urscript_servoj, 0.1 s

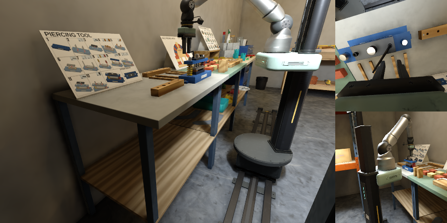R joints -4 47 31 80 -26 60 -110, 600 241 981, 0 0 -100, 50 86 0, 33. Torso joints 563. Base. Camera 523 1250 1020, 18 -91 -38, -98 -18 -3
servoj([-0.0721, 0.8121, 0.5441, 1.3945, -0.4454, 1.0556, -1.9166])
rq_move(178)
set_torso([0.563])
set_base([0.000, 0.000, 0.0000])

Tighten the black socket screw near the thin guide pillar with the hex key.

servoj([-0.0124, 0.7252, 0.5673, 1.5650, -0.4411, 0.9837, -1.9479])
set_base([0.000, 0.000, 0.0001])
